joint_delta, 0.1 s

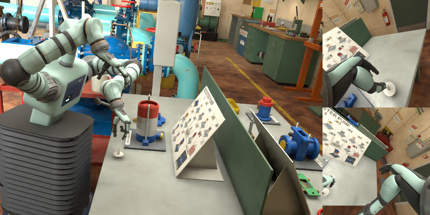R joints 154 99 -92 109 138 -121 95, 469 -333 355, -1 0 -100, 97 -26 -1, 81, tips 13 -23 96, 18 100 97, 3 101 98. L joints 121 12 -81 84 86 -79 120, 475 -240 100, -7 -26 -96, -97 26 0, 16, tips 13 -19 104, 13 -60 105, 5 -36 62. Torso joints 126. Base. Camera 850 -1354 690, -17 92 -36, 97 22 10

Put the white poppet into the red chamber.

R500501500500500500499500t500500500i500500500m500500500 L487495491501480508507501t500500501i500501500m500500500 B500500500
